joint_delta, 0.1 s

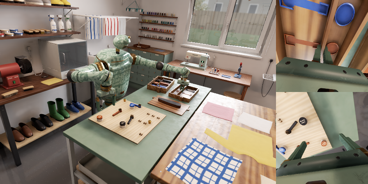R joints 132 81 -109 91 -130 128 -24, 433 -526 174, 1 0 -100, -21 -98 0, 110. L joints 85 37 -66 49 109 -115 -42, 630 390 33, 0 0 -100, -100 0 0, 10. Torso joints 286. Base. Camera 1129 -1267 757, -48 77 -42, 83 55 7

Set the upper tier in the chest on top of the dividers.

R501502500501499500500500 L528519502537541447547490 B500500500
